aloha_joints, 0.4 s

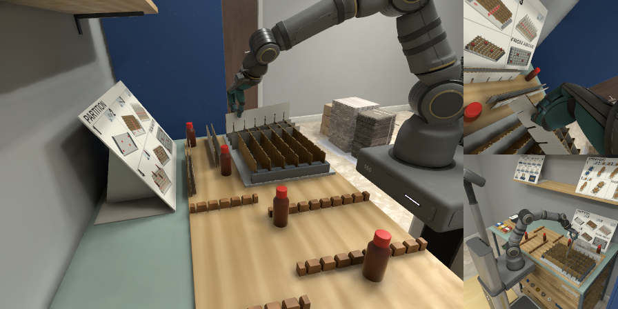R joints 29 21 13 94 -44 48 71, 513 -221 171, -2 0 -100, 44 -90 -1, 0, tips 13 33 103, 16 44 103, 5 43 104. Torso joints 583. Base. Camera 662 514 402, -15 -89 -44, -98 19 -5
[0.502, 0.365, 0.226, 1.637, -0.762, 0.833, 1.232, 0.00, 0.013, 0.033, 0.103, 0.016, 0.044, 0.103, 0.005, 0.043, 0.104, 0.583, 0.000, 0.000, 0.000]

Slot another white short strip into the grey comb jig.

[0.465, 0.404, 0.147, 1.576, -0.766, 1.014, 1.457, 0.00, 0.014, 0.046, 0.098, 0.017, 0.036, 0.101, 0.004, 0.039, 0.102, 0.583, 0.000, 0.000, 0.000]
